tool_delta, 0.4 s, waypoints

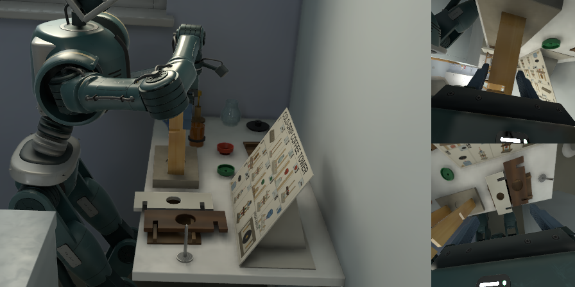R -37 591 1433, 0 100 0, 3 0 -100, 110. L -77 743 1774, 6 50 -86, 100 -1 6, 60. Base. Camera 890, 3 42 91, 100 -6 0

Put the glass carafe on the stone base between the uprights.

R500500500 L493500488500500500500 B500500500
